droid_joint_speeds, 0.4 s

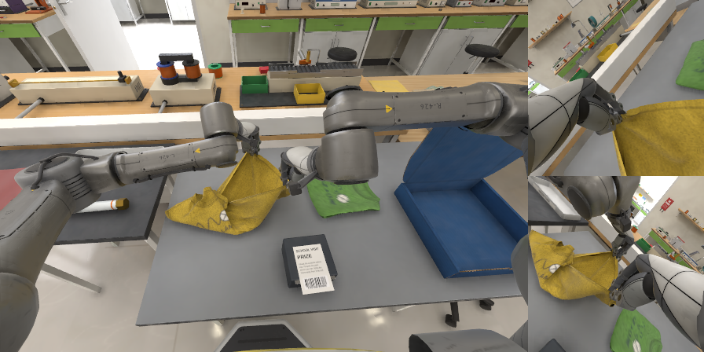R joints 76 59 -67 137 -128 79 -102, 468 -90 202, 6 3 -100, 94 34 7, 0, tips 19 53 131, 24 62 136, 6 57 134, -11 54 131. L joints 60 38 -65 112 35 -72 61, 654 12 145, 6 -3 -100, -90 42 -7, 0, tips 19 -53 130, 29 -60 136, 6 -59 134, -11 -55 131. Torso joints 727. Base. Head -3 49. Camera 134 -5 623, 66 -3 -75, -5 -100 0

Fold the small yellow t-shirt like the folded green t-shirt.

[0.15, -0.12, 0.08, 0.02, 0.05, 0.09, 0.04, 1.00, 0.000, 0.000, 0.000, 0.000, 0.000, 0.000, 0.000, 0.000, 0.000, 0.000, 0.000, 0.000, 0.04, 0.25, 0.15, 0.20, 0.12, 0.00, -0.05, 1.00, 0.000, 0.000, 0.000, 0.000, 0.007, -0.004, 0.000, 0.000, 0.000, -0.002, 0.002, 0.000, 0.001, 0.000, 0.000, 0.000, 0.00, 0.00]
